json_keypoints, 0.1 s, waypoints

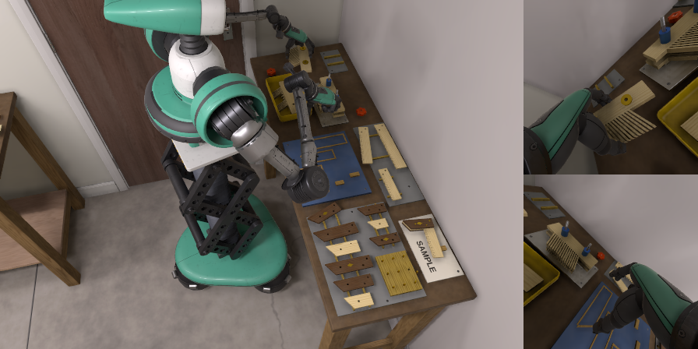R 392 -78 996, 2 1 -100, 100 -6 2, 95, tips 15 -8 124, 24 101 126, 6 102 125, -10 40 66, -21 39 59. L 536 325 911, 1 -1 -100, -92 39 -1, 82, tips 15 0 124, 24 -97 125, 7 -98 125, -10 -42 56, -22 -42 51. Base. Camera -215 -915 2033, 23 54 -81, 89 -45 -4
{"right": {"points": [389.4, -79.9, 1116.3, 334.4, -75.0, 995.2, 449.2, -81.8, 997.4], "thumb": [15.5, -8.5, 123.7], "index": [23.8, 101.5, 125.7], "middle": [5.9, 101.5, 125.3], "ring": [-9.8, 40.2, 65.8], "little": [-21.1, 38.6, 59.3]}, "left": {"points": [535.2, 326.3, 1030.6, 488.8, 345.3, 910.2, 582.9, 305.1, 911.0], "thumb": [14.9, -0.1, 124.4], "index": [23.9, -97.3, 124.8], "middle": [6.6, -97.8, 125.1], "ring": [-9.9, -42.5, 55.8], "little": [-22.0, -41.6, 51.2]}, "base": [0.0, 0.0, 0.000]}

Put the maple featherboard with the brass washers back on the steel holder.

{"right": {"points": [389.2, -79.9, 1116.3, 334.1, -75.1, 995.2, 449.2, -81.9, 997.4], "thumb": [15.5, -9.3, 123.7], "index": [23.7, 101.3, 125.9], "middle": [5.9, 101.0, 125.2], "ring": [-9.9, 40.6, 64.7], "little": [-20.8, 38.6, 59.3]}, "left": {"points": [532.3, 287.1, 1076.7, 492.5, 303.1, 956.3, 573.1, 268.4, 957.0], "thumb": [16.1, -32.9, 122.0], "index": [22.8, -79.7, 125.9], "middle": [6.3, -82.4, 124.3], "ring": [-10.0, -42.6, 55.4], "little": [-21.4, -40.9, 52.0]}, "base": [-0.2, 0.1, 0.000]}
